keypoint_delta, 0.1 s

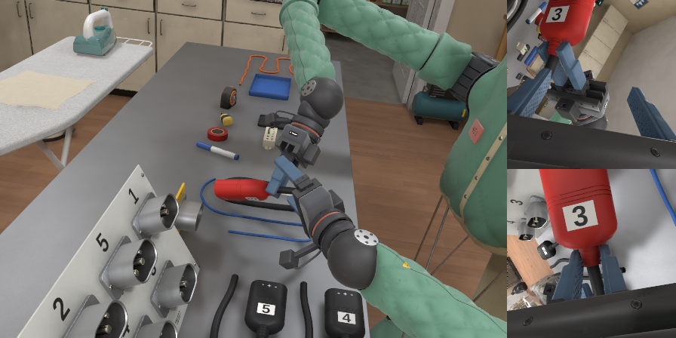R 88 499 778, -40 74 -54, 33 66 67, 21. L 106 447 724, -44 -4 90, -35 -91 -22, 92. Camera 652, 5 50 86, 100 -9 0

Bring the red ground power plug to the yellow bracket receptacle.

R499494541509476479496454444 L490506522499501499499501499
